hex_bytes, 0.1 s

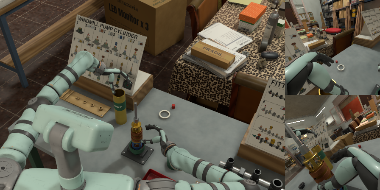R -3 1066 875, -92 22 32, 33 0 94, 63, tips 13 0 104, 20 76 105, 5 76 105. L -107 966 1059, 37 83 -41, -74 0 -68, 74, tips 13 4 105, 20 -83 105, 6 -83 105. Base. Camera 1214, -1 69 72, 100 1 0

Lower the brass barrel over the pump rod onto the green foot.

80281A77184F78C7DC3EB8008008008008008008008008007717D87F586D81A753169800800800800800800800800800800800800
